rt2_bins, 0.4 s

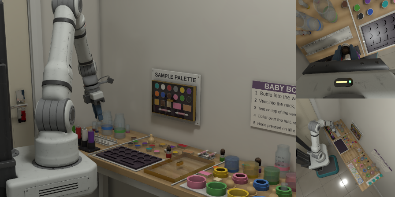R 369 359 130, 21 0 -98, -1 -100 0, 24. Base. Camera -371 -1378 613, 48 85 -21, 87 -50 0

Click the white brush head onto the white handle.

0 81 125 123 128 128 121 218 128 128 128
